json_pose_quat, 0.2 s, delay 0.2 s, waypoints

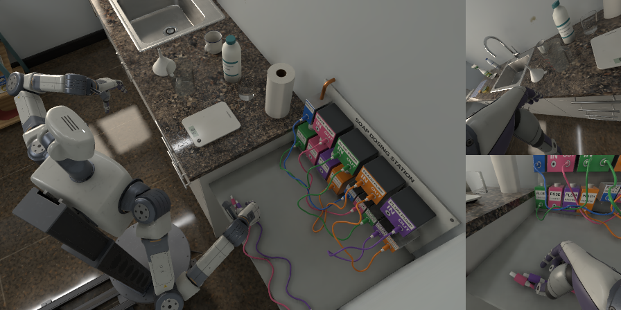R 311 -431 23, 32 50 -81, 84 -55 -1, 19, tips 10 21 126, 16 66 126, 6 44 74, -10 40 66, -21 39 60. L 402 199 272, 0 0 -100, -100 0 0, 96, tips 15 12 123, 21 -106 124, 4 -106 125, -13 -107 122, -28 -104 102. Base. Camera -152 -688 1375, 42 26 -87, 47 -88 -4
{"right": {"position": [0.311, -0.431, 0.023], "rotation": [0.151, -0.836, -0.452, -0.270], "gripper": 0.019, "thumb": [0.010, 0.021, 0.126], "index": [0.016, 0.066, 0.126], "middle": [0.006, 0.044, 0.074], "ring": [-0.010, 0.040, 0.066], "little": [-0.021, 0.039, 0.060]}, "left": {"position": [0.402, 0.199, 0.272], "rotation": [0.000, 0.707, -0.707, 0.000], "gripper": 0.096, "thumb": [0.015, 0.012, 0.123], "index": [0.021, -0.106, 0.124], "middle": [0.004, -0.106, 0.125], "ring": [-0.013, -0.107, 0.122], "little": [-0.028, -0.104, 0.102]}, "base": [0.000, 0.000, 0.000]}

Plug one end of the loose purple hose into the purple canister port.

{"right": {"position": [0.318, -0.434, 0.015], "rotation": [0.150, -0.836, -0.452, -0.271], "gripper": 0.012, "thumb": [0.014, 0.029, 0.124], "index": [0.015, 0.066, 0.126], "middle": [0.006, 0.043, 0.074], "little": [-0.022, 0.039, 0.060]}, "left": {"position": [0.402, 0.198, 0.272]}, "base": [0.000, 0.000, 0.001]}
